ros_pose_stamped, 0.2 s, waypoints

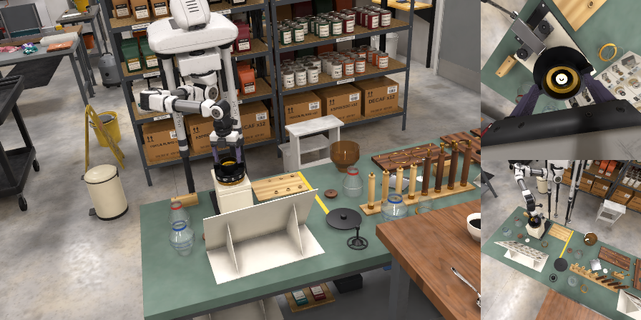R 727 -3 274, -1 0 -100, 50 87 -1, 87. Base. Camera 2274 -204 1117, -87 14 -48, 22 97 -12
pose: {position: {x: 0.7267, y: -0.0029, z: 0.2744}, orientation: {x: -0.258, y: -0.966, z: 0.001, w: 0.006}}
gripper: {position: 0.0871}
base: {forward: 0.0000, left: 0.0000, turn_left: 0.000}

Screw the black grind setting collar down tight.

pose: {position: {x: 0.7266, y: -0.0029, z: 0.2734}, orientation: {x: 0.006, y: -1.000, z: -0.002, w: 0.004}}
base: {forward: 0.0001, left: -0.0001, turn_left: 0.000}
